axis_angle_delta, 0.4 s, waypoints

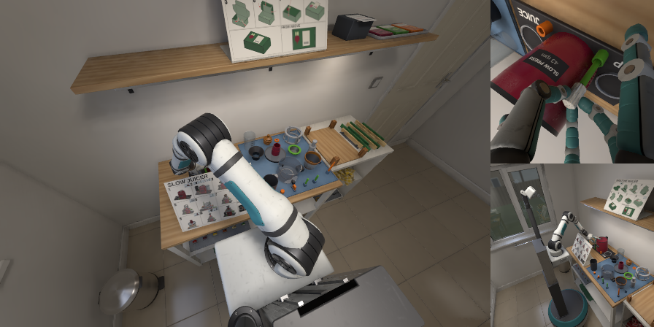R 666 192 136, 53 -38 -75, 60 80 1, 17, tips 0 -17 146, 100 -33 140, 10 13 146, -10 13 146, -100 -33 140. Base. Head -20 52. Camera 14 163 912, 58 -21 -79, -34 -94 0

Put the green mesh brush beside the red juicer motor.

position: 0.0 0.0 0.0; gripper: 2.1; thumb: 0.0 -0.2 -0.1; index: 0.0 0.0 0.0; middle: 0.1 0.2 -0.1; ring: -0.1 0.2 -0.1; little: 0.0 0.0 0.0
base: 0.0 0.0 0.0
